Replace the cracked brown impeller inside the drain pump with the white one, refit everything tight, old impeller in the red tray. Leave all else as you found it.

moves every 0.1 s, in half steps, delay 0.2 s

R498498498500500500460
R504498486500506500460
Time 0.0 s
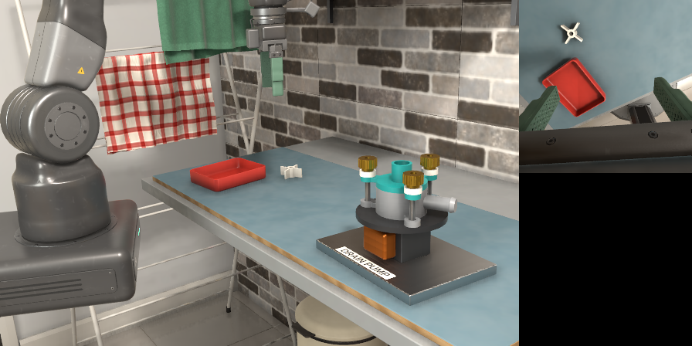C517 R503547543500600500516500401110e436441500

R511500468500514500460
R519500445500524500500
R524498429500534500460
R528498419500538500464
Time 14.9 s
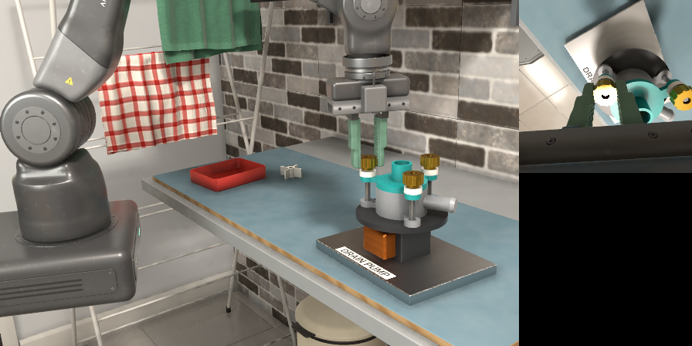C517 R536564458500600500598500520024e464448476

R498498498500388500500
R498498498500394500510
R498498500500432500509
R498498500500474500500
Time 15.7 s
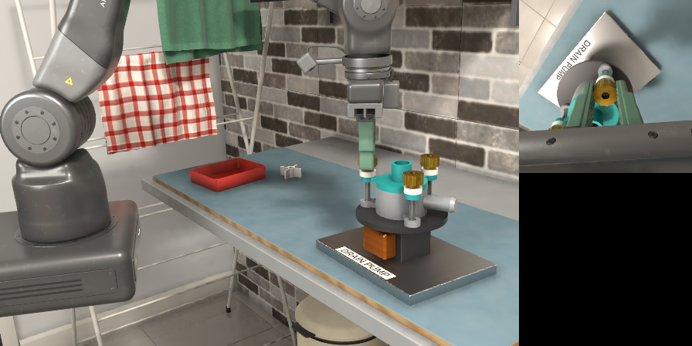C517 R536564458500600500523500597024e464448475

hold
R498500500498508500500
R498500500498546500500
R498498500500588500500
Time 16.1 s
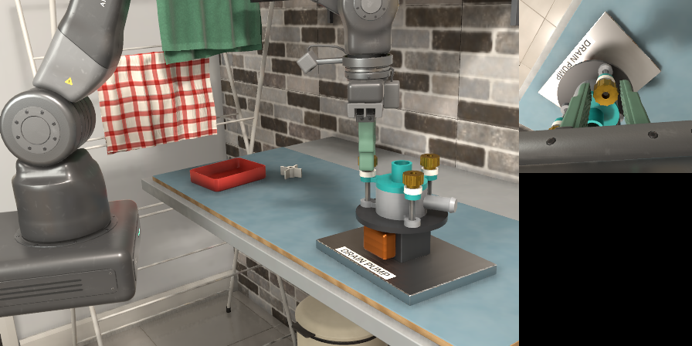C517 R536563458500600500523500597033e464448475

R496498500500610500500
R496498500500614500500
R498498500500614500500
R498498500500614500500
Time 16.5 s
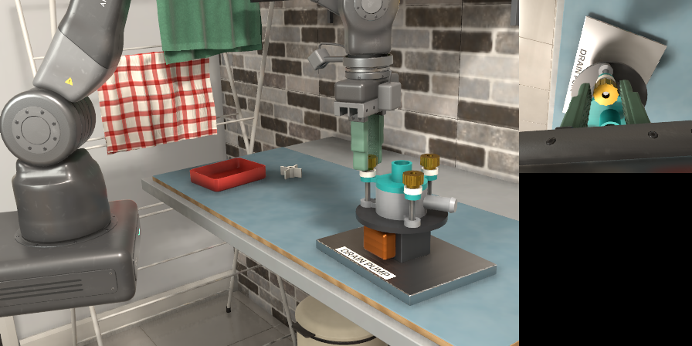C517 R536564458500600500570500572033e464449475

R498500500500614500500
R498500502500612500500
R498498500500612500500
R498498500500614500500
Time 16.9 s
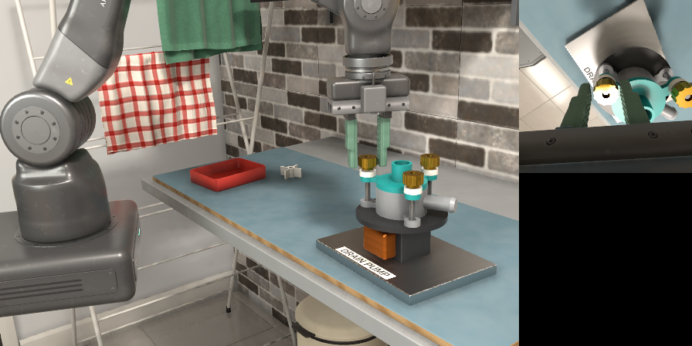C517 R536564458500600500600500496033e464449475

R498498500500614500500
R498498500500614500500
R498498500500614500500
R498498500500614500500
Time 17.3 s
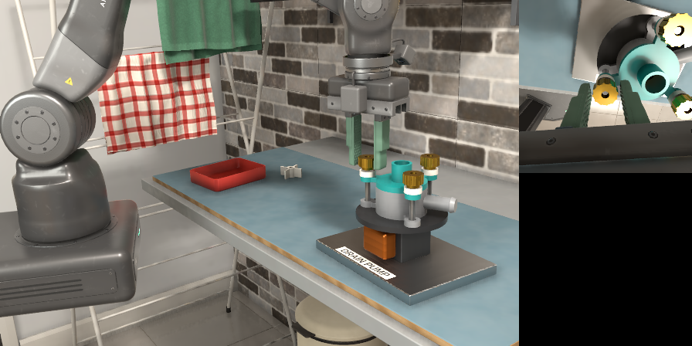C517 R536564458500600500564500423033e464449475

R498498502500614500500
R498498502500614500500
R498498500500612500500
R496500500500612500500
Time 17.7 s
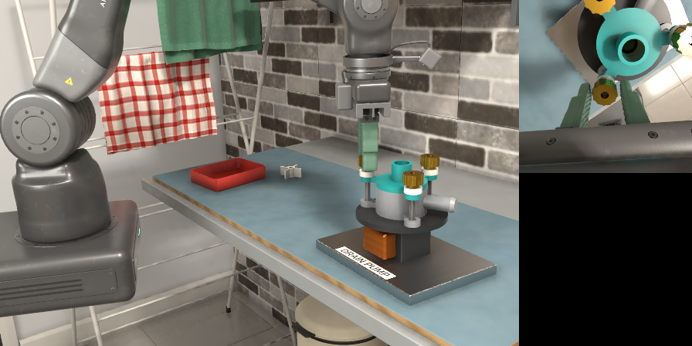C517 R536563458500600500486500401033e464449475

R496500500500614500500
R498498500500614500500
R498498500500614500500
R498498500500614500500
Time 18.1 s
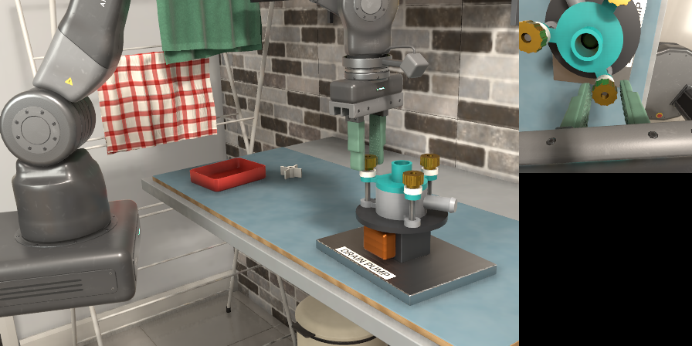C517 R536564458500600500417500444033e464449475

R498498500500614500500
R498498500500614500500
R498500500500614500500
R498500500500612500500
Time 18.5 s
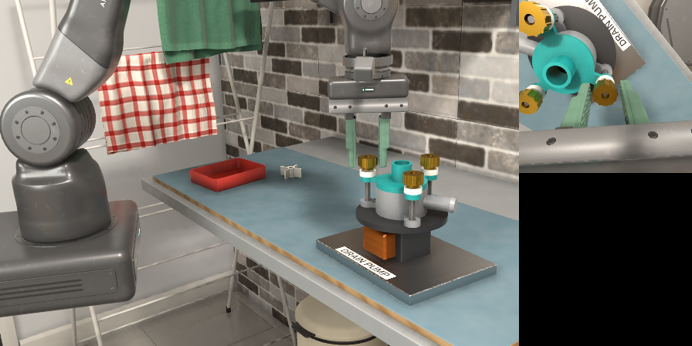C517 R536563458500600500403500524033e464449475

R498498500500612500500
R498498500498606500500
R498498502498568500500
R498498502500526500500
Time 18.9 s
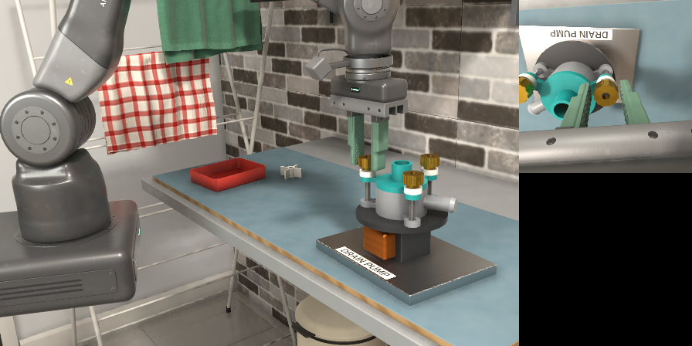C517 R536564458500600500452499588033e464449475

hold
R498498500500500498467
hold
hold
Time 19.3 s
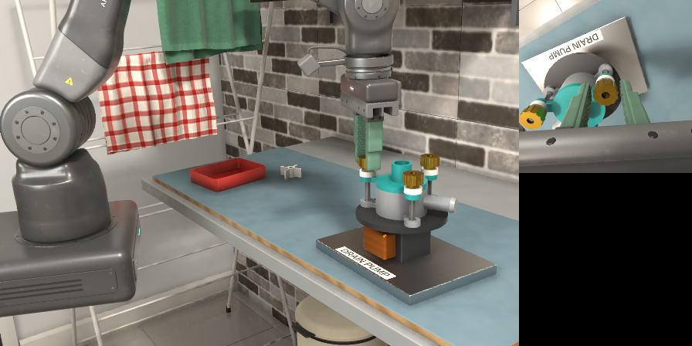C517 R536564458499600500481500598033e464449475

hold
hold
hold
R498498500500452500500
R498498500500406500500
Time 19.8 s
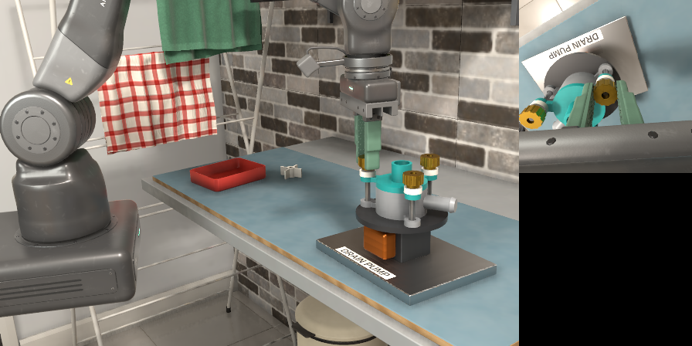C517 R536564458500600500481500598025e464448475

R498498500500388500500
R498498500500388500500
R498498500500386500500
R498498500500386500500
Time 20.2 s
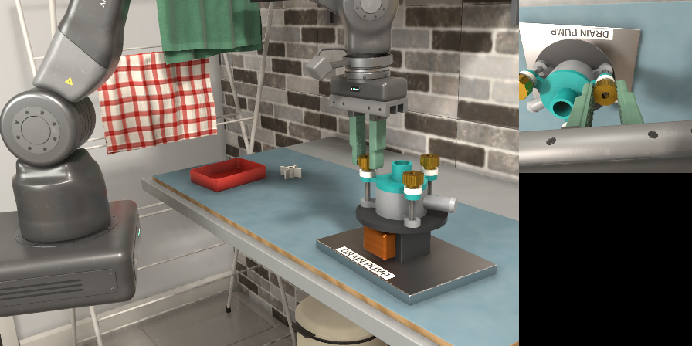C517 R536563458500600500433500574025e464448475

R498498500500386500500
R498498500500386500500
R496498500500386500500
R496498500500386500500
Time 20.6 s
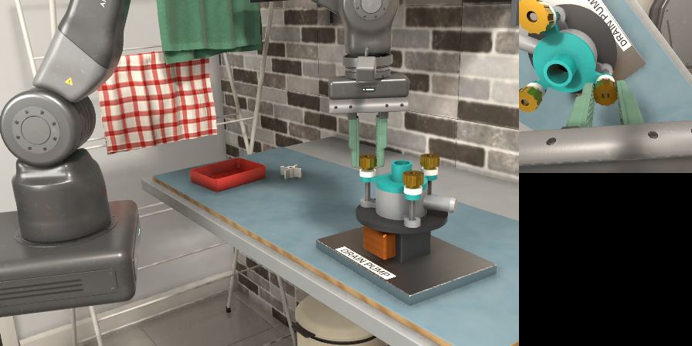C517 R536563458500600500400500500025e464449475

R496498500500386500500
R496498500500386500500
R496498500500388500500
R496498500500388500500
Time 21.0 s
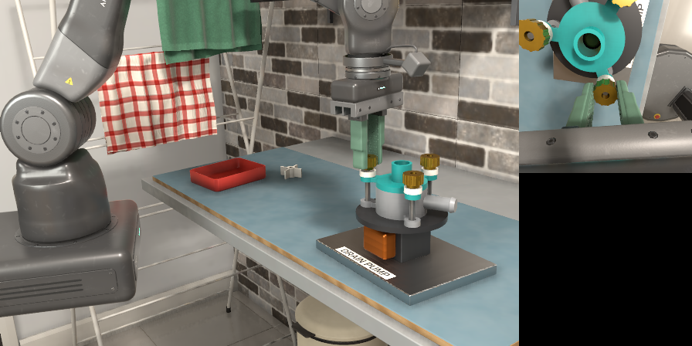C517 R536563458500600500433500426025e464448475

R496498500500386500500
R496498500500386500500
R496498500500386500500
R496498500500386500500
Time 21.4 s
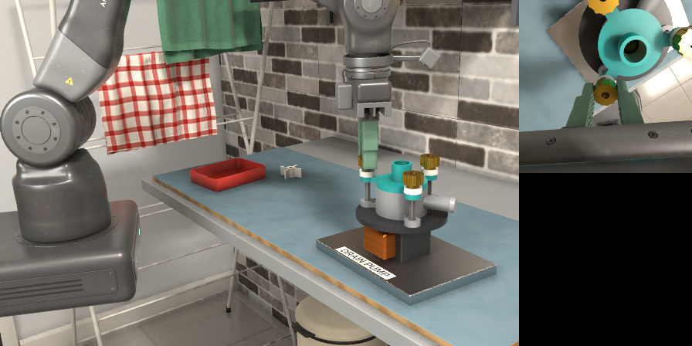C517 R536563458500600500510500400025e464448475

R496498500500386500500
R496498500500386500500
R496498500500386500500
R496498500500386500500
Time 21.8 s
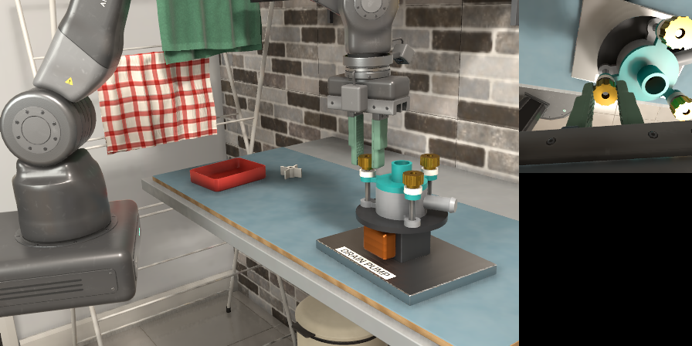C517 R536563458500600500580500440025e464448476

R496498500500386500500
R496498500500386500500
R496498500500386500500
R498498500500386500500
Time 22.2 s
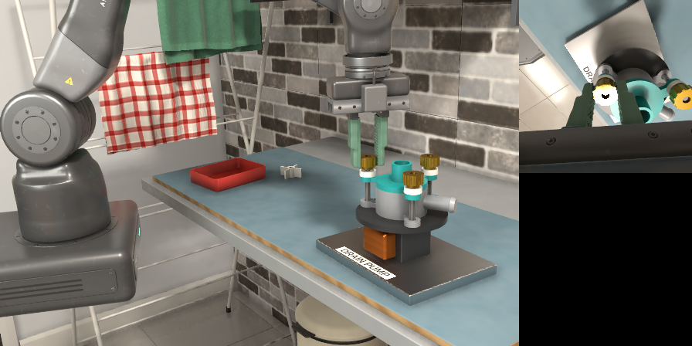C517 R536563458500600500598500520025e464448476

R498498500500386500500
R498498500500394500510
R498498500500434500508
R498498500500476500500
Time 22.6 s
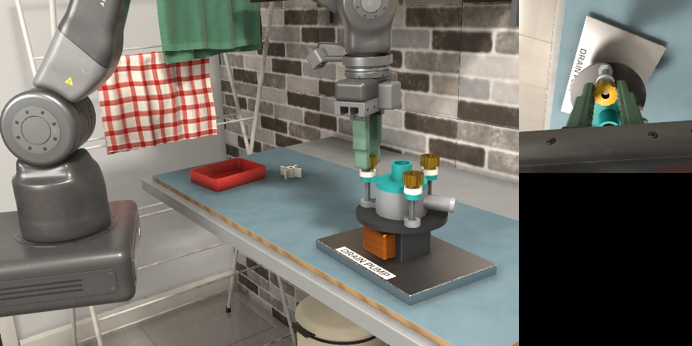C517 R536563458500600500551500586025e464448476

R498498500500496500500
hold
hold
R498500500500508500500
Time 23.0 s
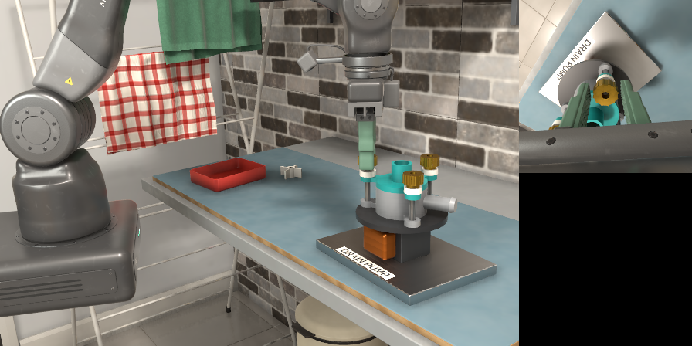C517 R536563458500600500523500597035e464448475

R496500500500546500500
R496498500500586500500
R498498500500606500500
R498498500500612500500
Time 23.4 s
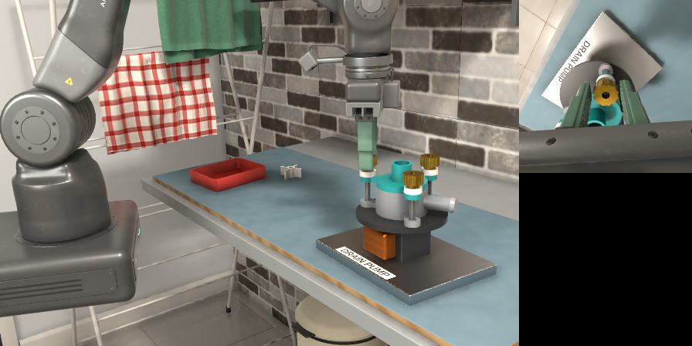C517 R536563458500600500536500593033e464448475

R498498500500612500500
R498498500500612500500
R498498500500612500500
R498500500500612500500
